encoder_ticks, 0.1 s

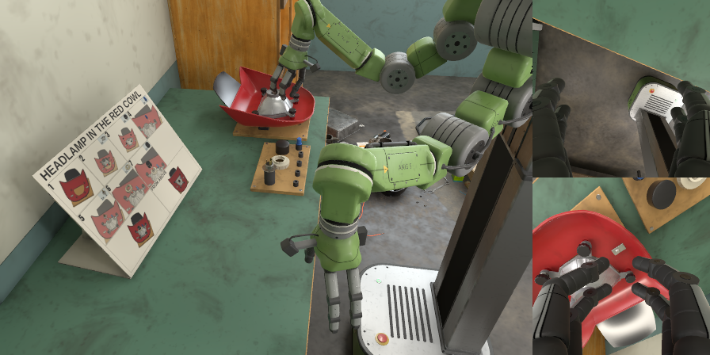R joints 3 -1 38 90 124 146 61, 541 -211 144, 27 3 -96, 50 85 17, 26, tips 19 -21 147, 18 21 147, -18 21 147, -18 -20 146. L joints 48 -17 79 48 57 -144 120, 362 507 125, 0 0 -100, 36 -93 0, 126, tips 18 74 147, 18 -74 147, -18 -74 147, -18 74 147. Torso joints 785. Base. Camera 386 979 730, 14 -78 -61, -99 -17 -2
2083,2037,2482,3077,3459,3710,2743,26,19,-21,147,18,21,147,-18,21,147,-18,-20,146,2592,1859,2949,2598,2694,414,3410,126,18,74,147,18,-74,147,-18,-74,147,-18,74,147,785,0,0,2048

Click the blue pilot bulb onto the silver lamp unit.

1983,1952,2479,3178,3479,3652,2706,26,18,-21,147,18,21,147,-18,21,146,-18,-21,146,2592,1860,2949,2597,2694,414,3410,126,18,74,147,18,-74,147,-18,-74,147,-18,74,147,785,0,0,2048
